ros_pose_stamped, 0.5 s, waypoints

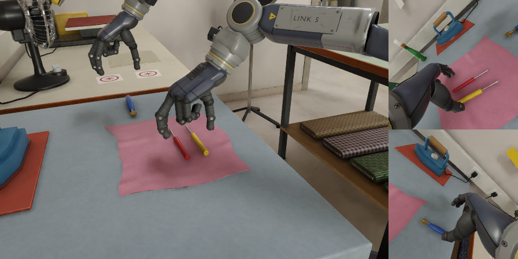R 639 -383 125, 0 0 -100, 100 3 0, 80, tips 15 -1 124, 24 91 125, 6 95 125, -10 40 66, -21 39 60. L 529 -111 56, 5 0 -100, -100 -3 -5, 81, tips 15 1 124, 24 -94 125, 7 -95 125, -10 -40 66, -21 -39 59. Camera 675 456 346, -24 -86 -45, -96 29 -4
right_pose: {position: {x: 0.6388, y: -0.3833, z: 0.1253}, orientation: {x: 0.695, y: 0.719, z: 0.001, w: 0.001}}
right_gripper: {position: 0.0796}
right_thumb: {thumb_x: 0.0150, thumb_y: -0.0013, thumb_z: 0.1243}
right_index: {index_x: 0.0238, index_y: 0.0912, index_z: 0.1254}
right_middle: {middle_x: 0.0060, middle_y: 0.0955, middle_z: 0.1253}
right_ring: {ring_x: -0.0102, ring_y: 0.0403, ring_z: 0.0663}
right_little: {little_x: -0.0211, little_y: 0.0389, little_z: 0.0601}
left_pose: {position: {x: 0.5290, y: -0.1110, z: 0.0556}, orientation: {x: -0.718, y: 0.695, z: -0.016, w: 0.019}}
left_gripper: {position: 0.0807}
left_thumb: {thumb_x: 0.0147, thumb_y: 0.0013, thumb_z: 0.1243}
left_index: {index_x: 0.0235, index_y: -0.0937, index_z: 0.1254}
left_middle: {middle_x: 0.0066, middle_y: -0.0953, middle_z: 0.1252}
left_ring: {ring_x: -0.0096, ring_y: -0.0398, ring_z: 0.0657}
left_little: {little_x: -0.0212, little_y: -0.0392, little_z: 0.0593}

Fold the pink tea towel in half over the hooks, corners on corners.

right_pose: {position: {x: 0.6518, y: -0.3422, z: 0.1039}, orientation: {x: 0.695, y: 0.719, z: 0.001, w: 0.001}}
right_gripper: {position: 0.0398}
right_thumb: {thumb_x: 0.0150, thumb_y: 0.0210, thumb_z: 0.1243}
right_index: {index_x: 0.0238, index_y: 0.0753, index_z: 0.1254}
right_middle: {middle_x: 0.0060, middle_y: 0.0725, middle_z: 0.1254}
right_ring: {ring_x: -0.0105, ring_y: 0.0408, ring_z: 0.0664}
right_little: {little_x: -0.0207, little_y: 0.0389, little_z: 0.0599}
left_pose: {position: {x: 0.5745, y: -0.0832, z: 0.0597}, orientation: {x: -0.718, y: 0.695, z: -0.012, w: 0.012}}
left_gripper: {position: 0.0394}
left_thumb: {thumb_x: 0.0146, thumb_y: -0.0205, thumb_z: 0.1243}
left_index: {index_x: 0.0235, index_y: -0.0715, index_z: 0.1254}
left_middle: {middle_x: 0.0066, middle_y: -0.0722, middle_z: 0.1252}
left_ring: {ring_x: -0.0097, ring_y: -0.0397, ring_z: 0.0657}
left_little: {little_x: -0.0208, little_y: -0.0393, little_z: 0.0585}
